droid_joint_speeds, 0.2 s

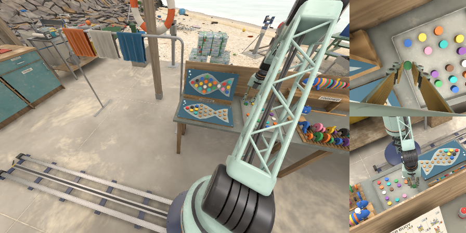R joints 60 52 85 0 42 11, 483 -773 78, 1 -1 -100, -95 -32 0, 30. Torso joints 163. Base. Camera 51 173 772, 60 -32 -73, -46 -89 0

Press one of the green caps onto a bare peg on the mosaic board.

[-0.18, -0.23, 0.49, 0.00, -0.26, 0.18, 1.00, 0.000, 0.000, 0.000, 0.00]
